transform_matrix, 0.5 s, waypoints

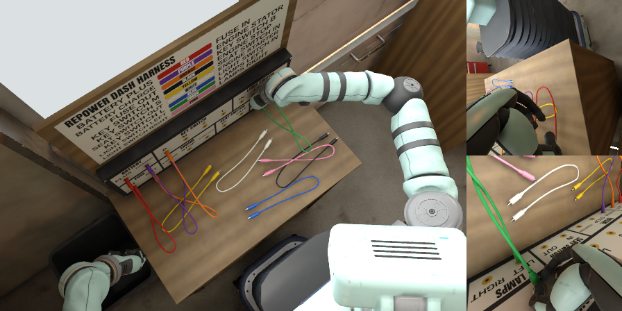R 594 -201 126, 54 -52 -66, 8 81 -58, 1, tips 15 28 91, 17 46 90, 6 38 52. L 444 344 144, 60 3 -80, 52 74 42, 10, tips 14 -23 90, 14 -56 91, 5 -36 63. Base. Camera 242 160 1075, 25 -18 -95, -60 -80 0
right matrix: -0.841 0.075 0.536 0.594 -0.261 0.812 -0.522 -0.201 -0.475 -0.579 -0.663 0.126; gripper: 0.001; thumb: 0.015 0.028 0.091; index: 0.017 0.046 0.090; middle: 0.006 0.038 0.052
left matrix: -0.603 0.523 0.602 0.444 0.671 0.741 0.028 0.344 -0.431 0.421 -0.798 0.144; gripper: 0.010; thumb: 0.014 -0.023 0.090; index: 0.014 -0.056 0.091; middle: 0.005 -0.036 0.063
base: 0.000 0.000 0.000

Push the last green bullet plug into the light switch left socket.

right matrix: -0.840 0.074 0.537 0.601 -0.262 0.812 -0.522 -0.201 -0.474 -0.580 -0.663 0.124; gripper: 0.000; thumb: 0.017 0.047 0.081; index: 0.019 0.030 0.081; middle: 0.006 0.037 0.053
left matrix: -0.604 0.524 0.601 0.445 0.671 0.741 0.029 0.344 -0.430 0.421 -0.799 0.144; middle: 0.005 -0.037 0.063
